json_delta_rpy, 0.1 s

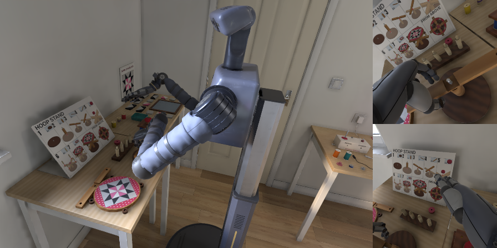R 560 -261 1104, -6 64 -77, 100 9 0, 30, tips 56 104 74, 27 143 97, 5 153 102, -17 145 97, -40 120 88. L 449 -83 957, 0 -10 -100, -100 -3 1, 40, tips 15 -19 124, 24 -74 125, 6 -74 126, -10 -41 65, -22 -40 58. Base. Camera 23 831 1650, 19 -86 -48, -96 -26 8

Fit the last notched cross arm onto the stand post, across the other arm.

{"left": {"little": {"little_x": -0.4, "little_y": 1.1, "little_z": 0.8}}}
